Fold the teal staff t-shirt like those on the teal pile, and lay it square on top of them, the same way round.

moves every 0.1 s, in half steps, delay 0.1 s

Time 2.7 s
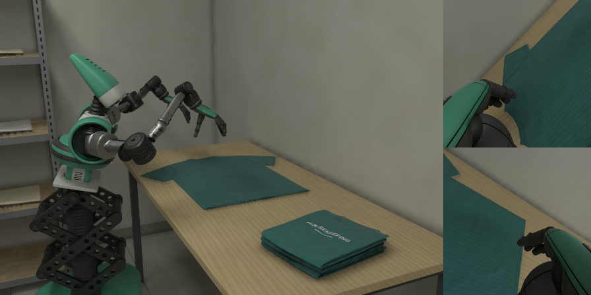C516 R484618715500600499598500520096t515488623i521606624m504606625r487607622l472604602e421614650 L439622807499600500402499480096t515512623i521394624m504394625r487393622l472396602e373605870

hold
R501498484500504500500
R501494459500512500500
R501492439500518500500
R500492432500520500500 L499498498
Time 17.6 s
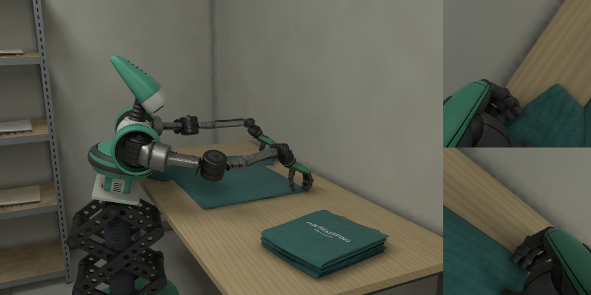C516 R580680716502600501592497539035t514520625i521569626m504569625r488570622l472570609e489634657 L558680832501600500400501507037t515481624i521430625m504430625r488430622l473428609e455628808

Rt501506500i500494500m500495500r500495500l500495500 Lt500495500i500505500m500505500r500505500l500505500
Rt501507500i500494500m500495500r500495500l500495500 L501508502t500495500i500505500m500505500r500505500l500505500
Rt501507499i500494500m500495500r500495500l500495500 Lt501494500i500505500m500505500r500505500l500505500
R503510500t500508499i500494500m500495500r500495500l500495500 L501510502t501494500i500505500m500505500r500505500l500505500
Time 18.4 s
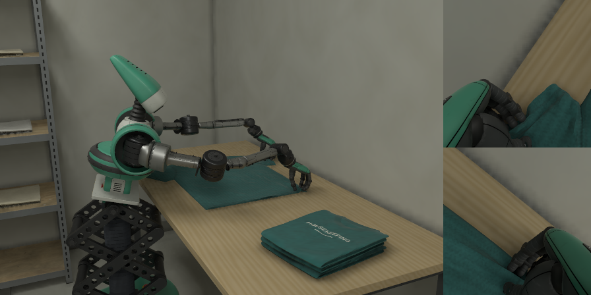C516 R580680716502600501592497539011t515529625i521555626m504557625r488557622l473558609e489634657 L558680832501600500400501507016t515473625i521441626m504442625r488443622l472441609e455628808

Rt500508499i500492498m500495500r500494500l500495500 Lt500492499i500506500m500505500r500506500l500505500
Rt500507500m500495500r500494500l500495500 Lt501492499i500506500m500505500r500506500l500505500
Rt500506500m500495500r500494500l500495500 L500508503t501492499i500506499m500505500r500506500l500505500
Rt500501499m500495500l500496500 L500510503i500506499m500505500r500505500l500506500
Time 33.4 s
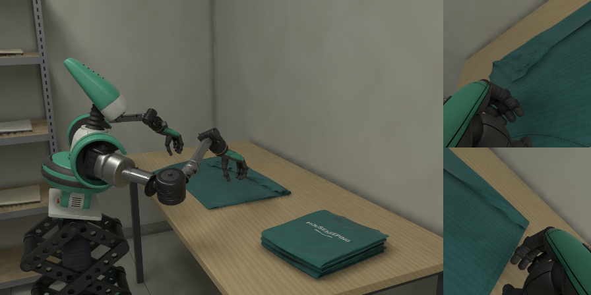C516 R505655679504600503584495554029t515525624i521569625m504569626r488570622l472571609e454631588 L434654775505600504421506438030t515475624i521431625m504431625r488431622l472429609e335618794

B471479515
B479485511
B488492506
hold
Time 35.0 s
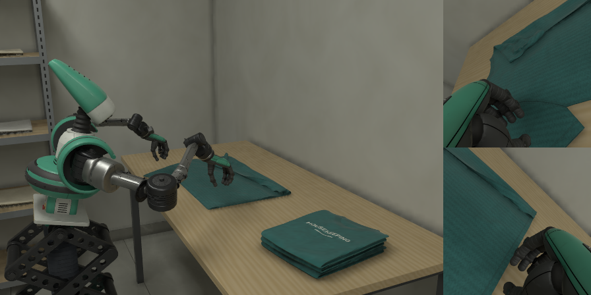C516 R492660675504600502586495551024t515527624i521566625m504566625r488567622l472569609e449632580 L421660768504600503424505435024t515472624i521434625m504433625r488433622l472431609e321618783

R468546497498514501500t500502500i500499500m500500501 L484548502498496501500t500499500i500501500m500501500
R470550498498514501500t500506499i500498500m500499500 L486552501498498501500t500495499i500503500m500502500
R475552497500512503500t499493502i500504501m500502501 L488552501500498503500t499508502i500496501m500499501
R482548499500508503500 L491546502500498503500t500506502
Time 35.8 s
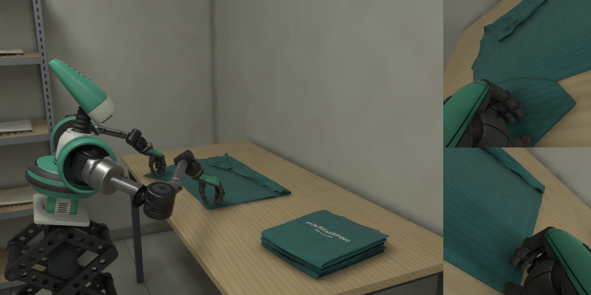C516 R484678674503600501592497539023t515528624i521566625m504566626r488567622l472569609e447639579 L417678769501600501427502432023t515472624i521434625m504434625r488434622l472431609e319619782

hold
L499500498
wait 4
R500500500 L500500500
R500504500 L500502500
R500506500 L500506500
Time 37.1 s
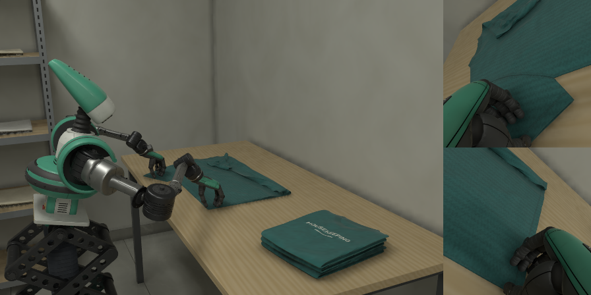C516 R484680674503600501592497539023t515528624i521566625m504566625r488567622l472569609e447639579 L417680769501600501427502432024t515473624i521434625m504434625r488434622l472431609e319620782

hold
hold
L501506502
hold
hold
Rt501498501m500501500
Lt500501501
hold
R500508500
Ri501500500
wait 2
Rt501504500i500495500m500495500r500495500l501495500 Lt500495500i500503500m500505500r500506500l500505500
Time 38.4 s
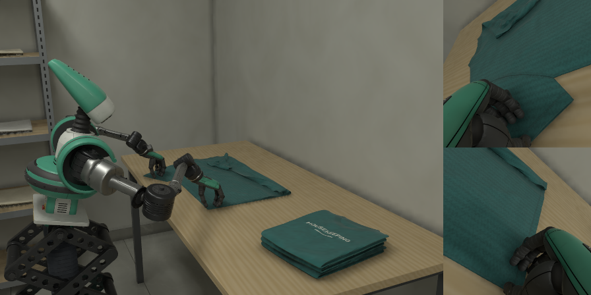C516 R484680674503600501592497539023t515528624i522566625m504567625r488567622l472569609e447639579 L417680769501600501427502432024t515472625i521434625m504434625r488434622l472431609e319620782

R504508502 L502506503
R505506504t500505500i499495500m500495500r500495500l500495500 L504506505t500494499i500504500m500505500r500506500l500506500
R507506502t500505500i499495500m500495500r500495500l500495500 L506506508t500494499i500504500m500505500r500506500l500506500
R507506502t500505500i500495500m500495500r500495500l500495500 Li500504500m500505500r500506500l500506500
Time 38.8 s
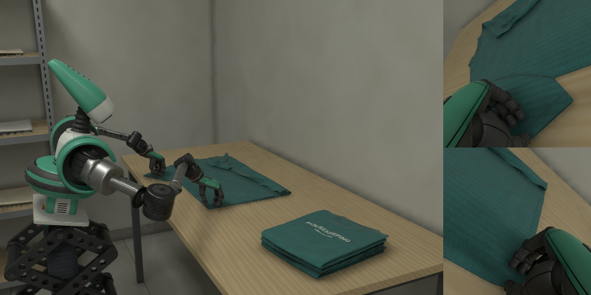C516 R485680674503600501592497539013t515532625i521560626m504560625r488561622l472562609e447639580 L418680769501600501427502432013t515467624i521439625m504440625r488441622l472438609e320620782

R507508502t500505500i500494500m500495500r500495500l500495500 L506504505i500504500m500505500r500506500l500506500
R507508502t500506500i500494500m500495500r500495500l500495500 L506504505t500497500i500504500m500505500r500506500l500506500
R507506502t500506500i500494500m500495500r500495500l500495500 L506506505t501497500i500504500m500505500r500506500l500506500
R507506502t500507499i500493499m500495500r500495500l500495500 L506506505t501497500i500504500m500505500r500506499l500506500
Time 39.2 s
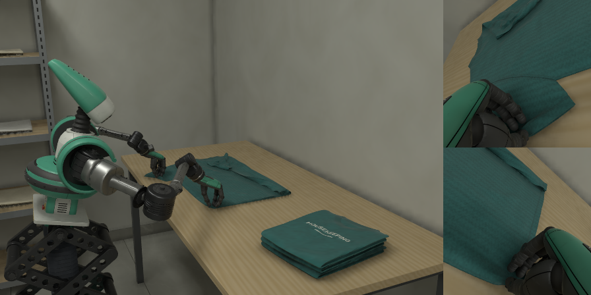C516 R486680675503600501592497539003t515537625i521555626m504555625r488555622l472557609e447639580 L419680770501600501427502432005t515464624i521443625m504446625r488448622l472445610e320620783

R506508501t500508500i500493499m500495500r500495500l500495500 L504506505t500496500i500504500m500505500l501505500
R504508502m500495500r500495500l500495500 L504506505i500504500m500505500
R503508500t500505499i500498499m500499499r500496500 Lt500495500i500504500m500505500r500501500
Rt502519493i499490496m500494498 Lt500499500i500505500
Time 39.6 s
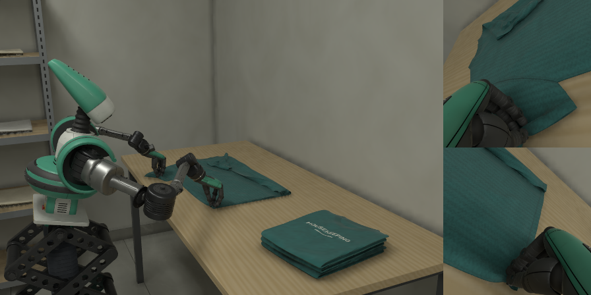C516 R487680675503600501592497539000t514540626i521550625m504550626r488549622l472550609e448639581 L419680771502600501427502432000t514463625i521447625m504451626r488453621l473451610e321620783

Rt504535485i498482492m501490496 Li500505499m500502499
Rt507544476i497477488m501487494 Lt501490497m501504498
Lt503474490i499511495m501508496
Rt508542476 Lt505461481i498518491m501511494
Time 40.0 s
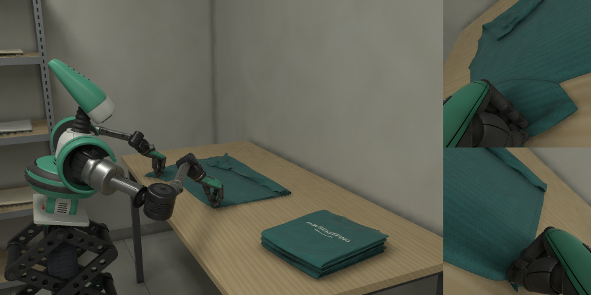C516 R487680675503600501592497539000t513545625i521548625m505548625r488547622l472549609e448640581 L420680771501600501427502432000t515463625i522450625m504452626r488453621l473451610e321620783

Ri497478488 Lt506457477i497521489m501513493
R501506502
Lm499514492
hold
Lt506459476i498523488
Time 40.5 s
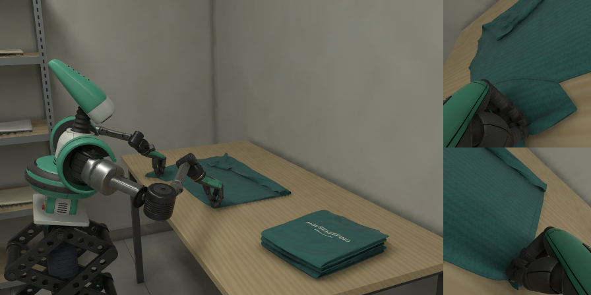C516 R487680675503600501592497539000t514547624i522549625m505548625r488547622l472549609e448639581 L420680771502600501427502432000t515461625i521448626m505451626r488453621l473451610e321620783

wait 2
R501502502 L501502502
R501496502500500503500 L501494502i498524488
R504490502 L504484502
R504484502500500503500t507539477 L504474502500502500500
R504478502498500504500 L507468502500504500500
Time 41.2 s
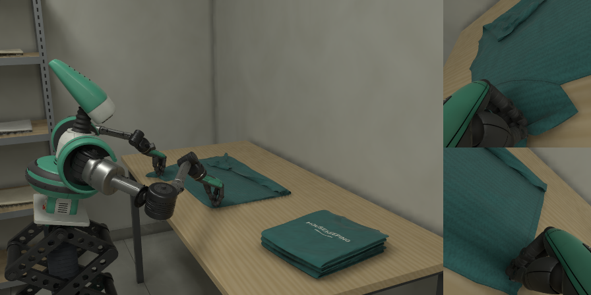C516 R487679675501600501592499539000t514547624i522549625m505548626r488547622l472549609e448639581 L420677771501600501426502432000t515461625i521448626m505451626r488453621l473451610e321620783

R504476502496500505500 L508464504500504500500
R508476504498500507500 L511464504498506501500
R511476504498500507500 L512466506498508501500
R511478504499500506500t501496500i499501500m499502499r500504500l500504500 L512468506498508501500
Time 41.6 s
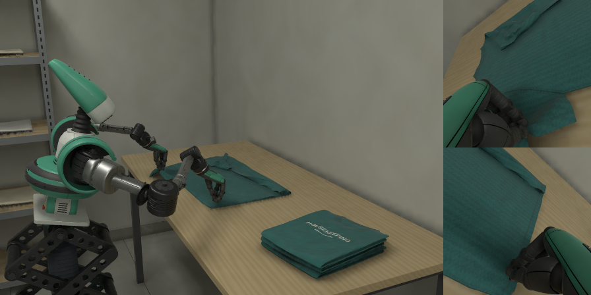C516 R489674676497600499592503539000t514547624i522549625m505548626r488547622l472549609e450637584 L422670772501600500423501436000t515460625i521448626m505451626r488453621l473451610e321619783

R511480504498500504500 L512470506498508501500
R510484503498500504500 L512476506500506500500
R508486504498500504500t502512495i499493497m500498499 L511480507500506500500
R505494504t502515494i499492497m500497499 L506488505
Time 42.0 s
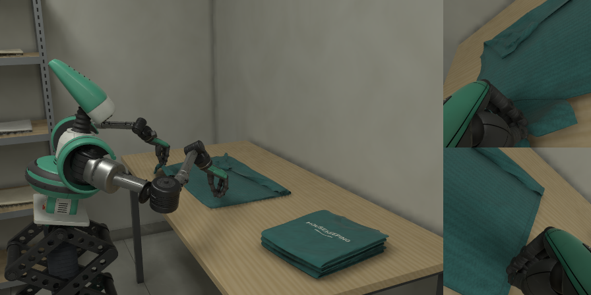C516 R491670677493600498592507539000t514543624i521551626m504550625r488551622l472553609e451635586 L425665773500600500420500439000t515460625i521448626m505451626r488453621l473451610e323619783

Rt502508496i500495498m500499499 L503494500
Rt501501499i500499500m499500500
hold
Rt501502499
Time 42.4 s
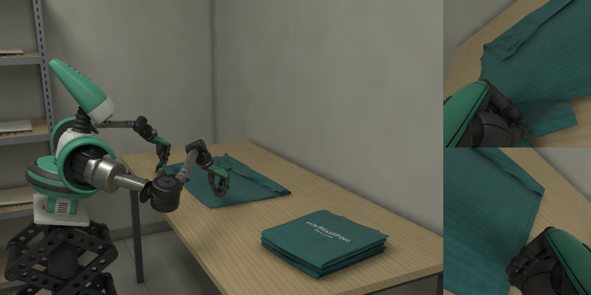C516 R491670677493600497592507539000t513543623i522552626m503550625r488551622l472553609e451635587 L425664773500600500420500440000t515460625i521448626m505451626r488453621l473451610e323619783

Rt501503499i500498499
Rm501500500
hold
hold
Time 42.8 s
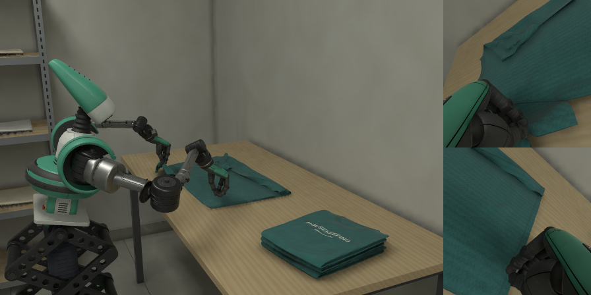C516 R491670677493600497592507539000t514543623i522551626m504550625r488551622l472553609e451635587 L425664773500600500420500440000t515460625i521448626m505451626r488453621l473451610e323619783

hold
Rm500499500
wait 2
Rt500498500i500503501m500503501r500504500l500503501
R499502498t500486501i501514502m500512501r500512501l499512501
R497506500500500497500t500475501i501521501m499522501r500523501l500517501
R497508500t500477500i499516499m500517499r500518500l500518500
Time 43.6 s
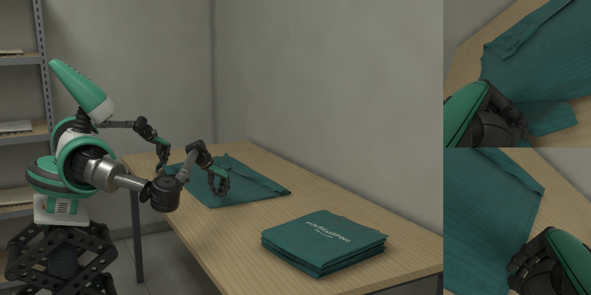C516 R491670677494600497592507539017t514530624i523564627m504562626r487564623l471564611e451635586 L425664773500600500420500440000t515460625i521448626m505451626r488453621l473451610e323619783

R498508501500500497500i499514498m500514499r500509499l501511499
R497510500i499508499r500506499l501508499
R496512501502500496500t501498500i500504500
R497512500t501500500
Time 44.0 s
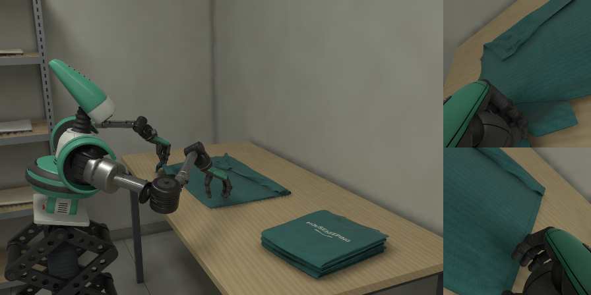C516 R490673677496600498592504539045t514517624i522577626m503576625r487576622l472578610e451636586 L425664773500600500420500440000t515460625i521448626m505451626r488453621l473451610e323619783

R497512500502500496500t501501501i499499500
R496512501502500496500
R496512501502500496500
R497512500502500496500
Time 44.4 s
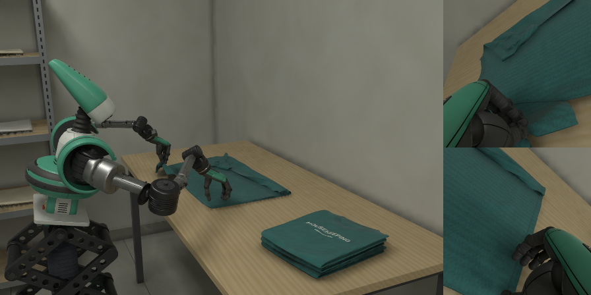C516 R490675677499600499592501539044t515517625i521576626m503576625r487577622l473578610e450638585 L425664773500600500420500440000t515460625i521448626m505451626r488453621l473451610e323619783

R497512500
R497510500500500497500
R497508500500500497500
R497508500500500497500
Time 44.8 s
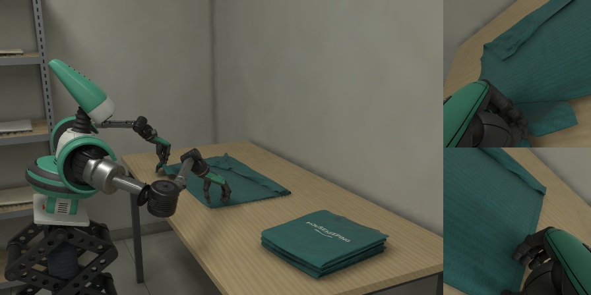C516 R490677677501600500592499539043t515518625i521576626m503576625r487577622l473578610e449638584 L425664773500600500420500440000t515460625i521448626m505451626r488453621l473451610e323619783

R497508500502500499500
R497506500502500499500
R499504498
hold
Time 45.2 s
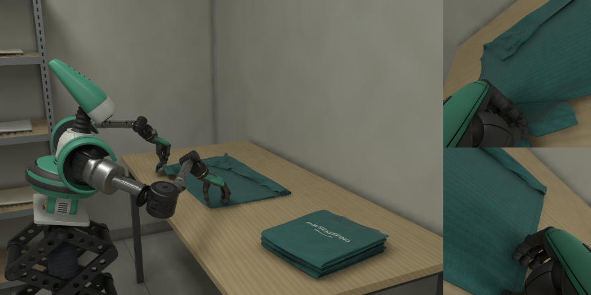C516 R489679677502600501592498539043t515518625i521576626m503576625r487577622l473578610e449639583 L425664773500600500420500440000t515460625i521448626m505451626r488453621l473451610e323619783

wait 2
R500502500
R500504500
R500506500
R498506501
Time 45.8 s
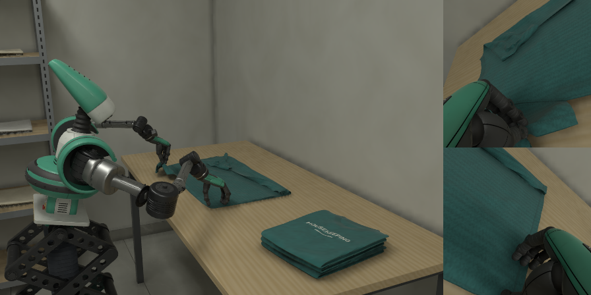C516 R489680677502600501592498539043t515518625i521576626m503576625r487577622l473578610e449639583 L425664773500600500420500440000t515460625i521448626m505451626r488453621l473451610e323619783

R498508501
R500508500
R500510500
hold
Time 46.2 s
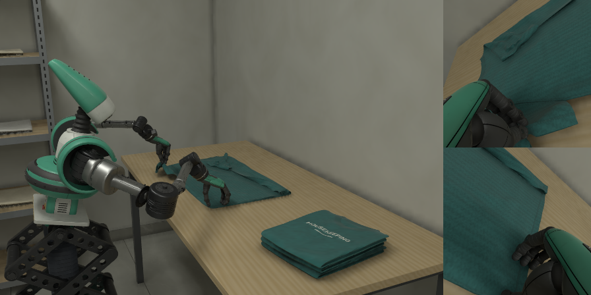C516 R489680677502600501592498539043t514518625i521576626m503576625r487577622l473578610e449640583 L425664773500600500420500440000t515460625i521448626m505451626r488453621l473451610e323619783

Rt501500500m501500500
hold
R500508500t502500500
hold
Ri501500499
hold
Rt503500500
Rm500501500
Rt503501500i500500501m500499500r500499500
R500508500t501505500i499496501m500495500r500495500l500497500
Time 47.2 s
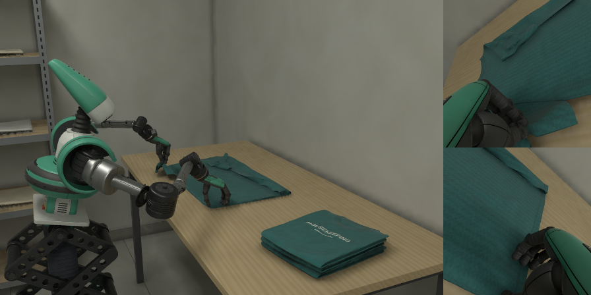C516 R489680677502600501592498539044t514517624i522576625m504576625r487577622l473578610e449640583 L425664773500600500420500440000t515460625i521448626m505451626r488453621l473451610e323619783

R503508500
R504508502i500495500m500495500r500495500l500497500
R506508501t501504500i500494500m500495500r500495500l500497500
R506508501t501504500i500494500m500495500r500495500l500496500
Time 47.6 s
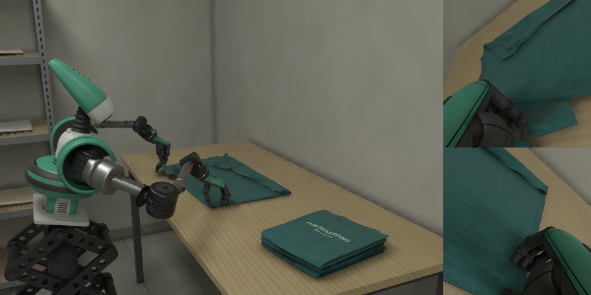C516 R490680678502600501592498539036t515519624i521570626m504570625r487570622l472574610e449640584 L425664773500600500420500440000t515460625i521448626m505451626r488453621l473451610e323619783

R506508501t500505500i500494500m500495500r500495500
R506508501t500505500i500493500m500495500r500495500l500496500
R506508501t500505500i500493500m500495500r500495500l500495500
Rt500505500i500493499m500495500r500495500l500495500
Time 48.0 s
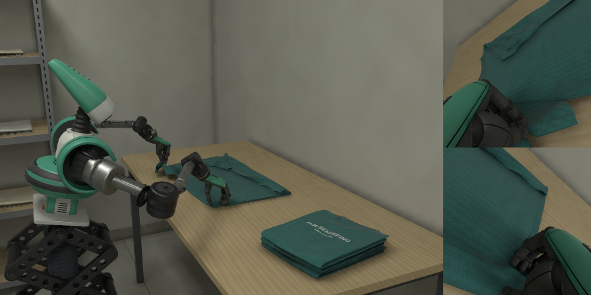C516 R491680678502600501592498539025t515523624i521563626m504564625r487564622l472569610e449640584 L425664773500600500420500440000t515460625i521448626m505451626r488453621l473451610e323619783

R504508499t500506500i500492499m500495500r500494500l500494500
R504508499t500506500m500495500r500494500l500494500
R506508501t501506500i500494500m500495500r500494500l500494500
R506508501t500507500i500494500m500495500r500494500l500494500
